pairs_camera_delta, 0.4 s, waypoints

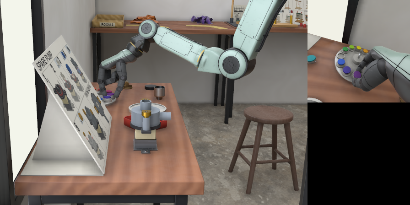R -155 -36 1652, -8 100 3, -97 -9 22, 12, tips 19 34 149, 21 77 150, 8 54 76, -13 51 68. Base. Camera 466, 2 -96 -28

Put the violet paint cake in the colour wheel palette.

position x=+0 y=-5 z=-2 grip=+8 thumb thumb_x=+0 thumb_y=-6 thumb_z=+0 index index_x=-1 index_y=+8 index_z=+0 middle middle_x=+0 middle_y=+0 middle_z=+2 ring ring_x=+0 ring_y=-1 ring_z=+3 | base forward=+0 left=+0 turn_left=+0.0
